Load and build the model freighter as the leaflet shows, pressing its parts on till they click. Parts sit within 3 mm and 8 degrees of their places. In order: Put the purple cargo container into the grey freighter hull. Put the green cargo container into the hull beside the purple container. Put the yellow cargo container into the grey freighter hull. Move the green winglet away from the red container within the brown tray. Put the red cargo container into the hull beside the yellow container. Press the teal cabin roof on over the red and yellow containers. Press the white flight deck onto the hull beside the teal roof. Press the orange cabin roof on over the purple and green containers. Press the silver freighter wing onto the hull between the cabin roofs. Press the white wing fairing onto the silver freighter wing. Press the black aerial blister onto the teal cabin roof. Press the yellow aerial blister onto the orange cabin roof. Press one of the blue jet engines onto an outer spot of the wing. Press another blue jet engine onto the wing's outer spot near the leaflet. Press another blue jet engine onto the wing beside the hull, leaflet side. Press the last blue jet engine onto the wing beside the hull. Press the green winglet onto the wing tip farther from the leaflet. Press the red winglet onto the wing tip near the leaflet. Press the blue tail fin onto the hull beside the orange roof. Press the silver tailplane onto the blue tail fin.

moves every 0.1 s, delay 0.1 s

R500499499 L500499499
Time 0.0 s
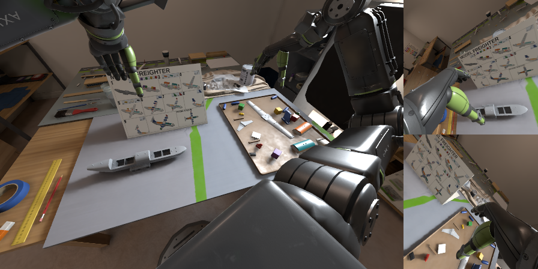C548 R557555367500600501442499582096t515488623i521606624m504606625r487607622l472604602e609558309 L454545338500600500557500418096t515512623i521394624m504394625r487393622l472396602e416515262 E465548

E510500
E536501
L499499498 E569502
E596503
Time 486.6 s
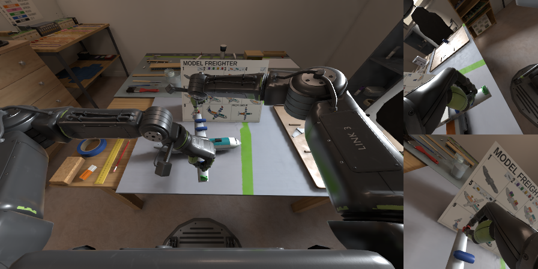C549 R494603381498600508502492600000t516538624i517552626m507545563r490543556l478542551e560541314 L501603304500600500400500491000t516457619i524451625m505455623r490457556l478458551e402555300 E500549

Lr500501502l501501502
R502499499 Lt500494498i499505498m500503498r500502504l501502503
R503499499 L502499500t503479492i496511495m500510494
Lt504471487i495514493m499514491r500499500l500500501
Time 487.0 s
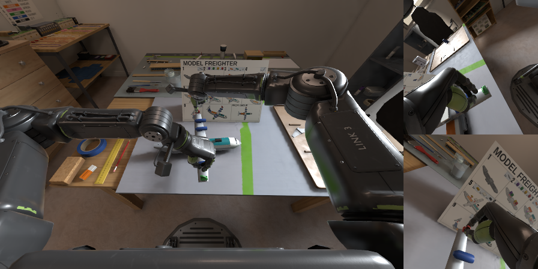C549 R494603381498600508502492600000t516538624i517552626m507545563r490543556l478542551e560541314 L502603304500600500400500491000t515461621i524452624m505453624r490458558l479460553e402555300 E500549

Lt503481491i497509495m500509494r500499497l500499498
Lt501491496i499505497m500504497
Lt500500499i499501500m499500500r500499498l500499498
Lt499509503i500497502m499497502r500499498l500499498
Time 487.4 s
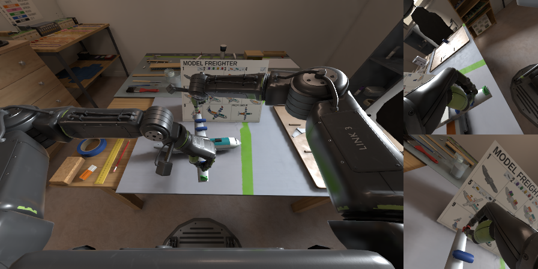C549 R494603381498600508502492600000t516538624i517552626m507545563r490543556l478542551e560541314 L502603304500600500400500491000t515457620i524452624m506453623r490458556l478459551e402555300 E500549

R500500497501499500500 Lm500497502r499499499l500499500
R499501496502498500500 Lt499507502r500501502l501501502
Lt500495498i499504498m500503498r500502504l501501503
R500499498t503511496i502490496 Lt502480492i497511495m499509494r500501503l501501503
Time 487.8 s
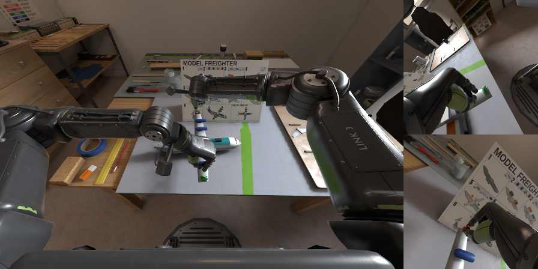C549 R494603380498599510500490599000t516538624i517552626m507545563r490543556l478542551e561541314 L502603304500600500400500491000t514465622i524450626m505451625r490458557l478459552e402555300 E500549

Lt504472486i495514492m499514491r500500501l500500501
Lt503481491i496509495m500509494r500499497l500499498
Lt502493497i498504498m501503499r500499497
Lt499501501i499501500m499499501
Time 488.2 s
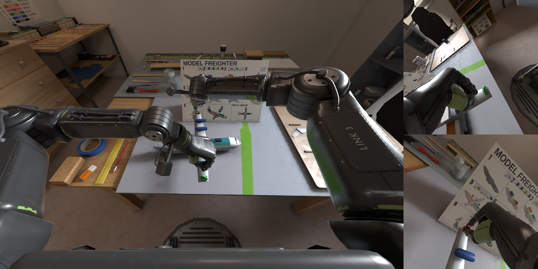C549 R494603380498599510500490599000t516539624i517552626m507545563r490543556l478542551e561541314 L502603304500600500400500491000t516456619i523452624m507455622r490458557l478458552e402555300 E500549

Lt498510503i501498501m499495503r500499498l500499498
Lr500499499l500500499
R501499499 L501501499m500496502r500501502l501501502
R502500499 L501504497t499502501i500501500m500499500r500501504l501502503
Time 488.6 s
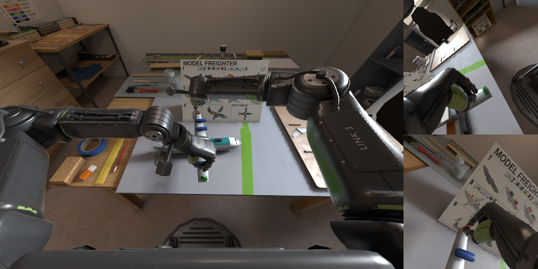C549 R494603380498599510500490599000t516539624i517552626m507545563r490543556l478542551e561541314 L502603304500600500400500491000t515464622i525450625m505451625r490457555l478458550e402555300 E500549

R503502499501499500500 L502506496t501486495i498507497m499507496r500501504l501501503
R503502500 L501508498t503474489i495513494m499513492r500500501
R502502500 L501509499t504475487i496513493m499513492r499500498l500499499
R502501501 L500508499t502486494i498508496m499507496l500499498
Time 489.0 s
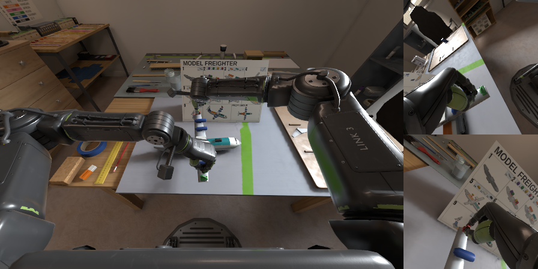C549 R495604380498599511499489599000t516539624i517552626m507545563r490543556l478542551e562541314 L502607303500600500400500491000t515457620i522453624m506454623r490458559l479459553e402557301 E500549

R502501501 L501506499t501495498i502505498m498503499r500499497
R502501500 L501503499t501504501i504501500m500498501l500499498
R501501500 Lt500509502i501497501m502495502r500499498
R501501500 Lt499508502r500500501l500500501
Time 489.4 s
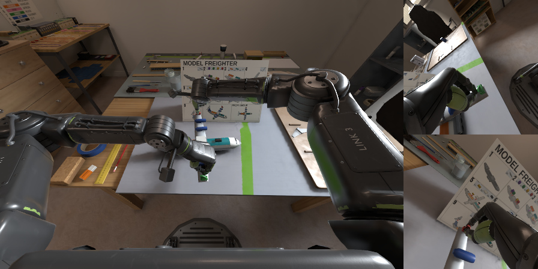C549 R495605381498599511499489599000t516539624i517552626m507545563r490543556l478542551e562542314 L502609303500600500400500491000t515459620i524451625m504453624r490457556l478458551e402558300 E500549

R501501499 Lt499504502i500499501m501499501r500501503l501501503
R501501499 Lt502488496i498506498m500507497l501502503
R500501499 Lt504474489i496513494m499513492l501501501
Lt504474487i496514493m499513492r500500499l500500499
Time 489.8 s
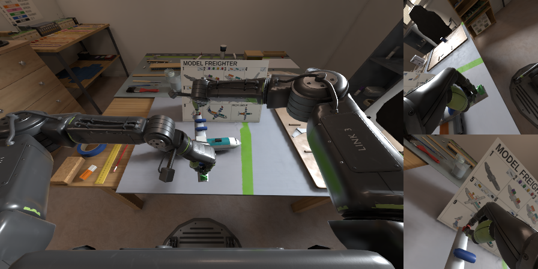C549 R495606381498599511499489599000t517539624i517552626m507545563r490543556l478542551e562542314 L502609303500600500400500491000t515460621i523453625m505453624r490458559l479459553e402558301 E500549

Lt502482491i497510495m498509494r500499497l500499498
Lt501491496i499506497m497504497
Lt500500499i500501499m497500500r500499498l500499498
Lt499508502i500496501m498496502r499499498l500499498
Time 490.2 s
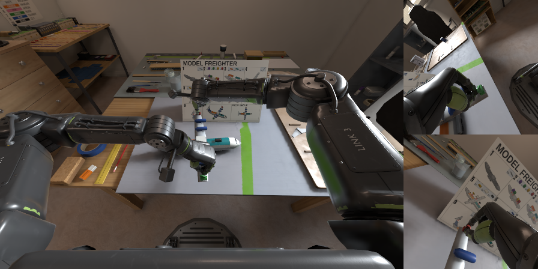C549 R495606381498599511499489599000t516539624i517552626m507545563r490543556l478542551e562542315 L502609303500600500400500491000t516457620i525453624m505454623r490457556l478458551e402558301 E500549

Lt500509502r499500500l500499500
R501500499 Lt500507502i500498501r500501502l501501502
Lt501495499i499502500m500503499r500502504l501502504
R501500499 Lt502480493i497509497m500509495r500501503
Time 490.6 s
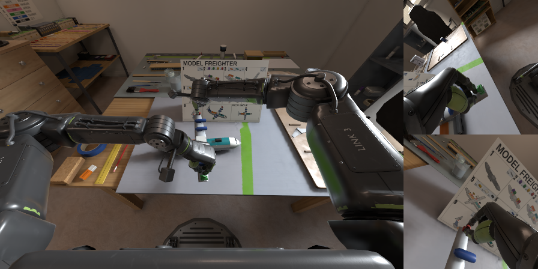C549 R495606381498599511499489599000t517539624i517552626m507545563r490543556l478542551e562542315 L502609303500600500400500491000t515465622i524451625m505450625r490458557l478458552e402558301 E500549

Rt502511496i501488496 Lt504471487i496514493m499514491r500500501l500500501
Rt503520491i503479490m500500501r499500501l501500501 L500501499t503477489m500510493r500499498l500499498
R501501499t505531484i506468482 L500503499t502488494i499509495m500505496
R501503499t505532483i507467481 L500504500t501496498i505506498m499501500r500499498l500499498
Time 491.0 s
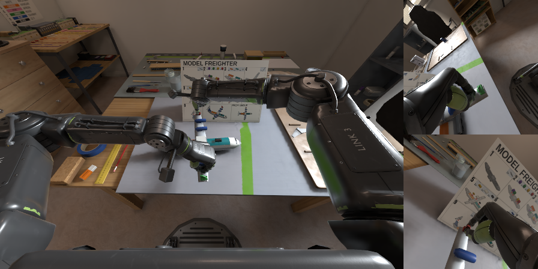C549 R495606381498599511499489599000t516539623i517552626m507545563r490542556l478542552e562542315 L502609303501600500400501491000t515457620i517450625m506455622r490458558l478459552e402558301 E500549

R501505499l500500499 L500505499t500505501i505502500m499497502r500499498l500499498
R501507499m500500499r500501499 L500507498t499510502i502498501m500495503r500499498
R501509499 L499509497r500500501l501500501
R501511499 L499511497r500501503l501501503
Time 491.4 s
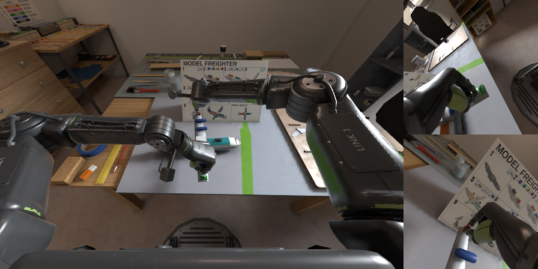C549 R495606381498599512499488599000t516540623i517552626m507545563r490543556l478542551e562543315 L503609304501600501400501491000t515463621i523453624m505452624r490457555l478458550e402559301 E500549

R502513500 L498513498t501494498i500499500m500502499r500502504l501502503
R502514500t503530485i507466480 L498515498t503480493i499505497m500507495r500501502
R502517500 L497517498t504471487i497510495m499512492r500500499
Lt503479491i498506497m500508495r500499497l500499498
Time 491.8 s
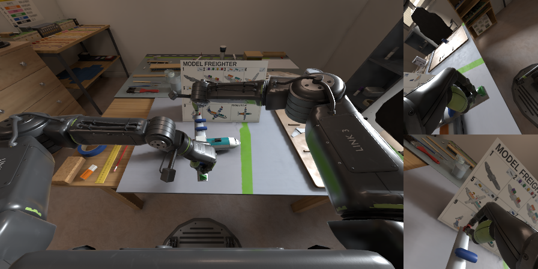C549 R494607382497599512500488599000t516540623i517552626m507545563r490543556l478542551e561544316 L503610305502600501400502491000t514461620i522456622m504455622r490458559l479460553e402560302 E500549

Lt505477489i498507497m499509495
R501514500 L495514499t505476488i498508496m498510494r500499498
R501510500 L496510498t504475488l500499499
R501505500 L496505499
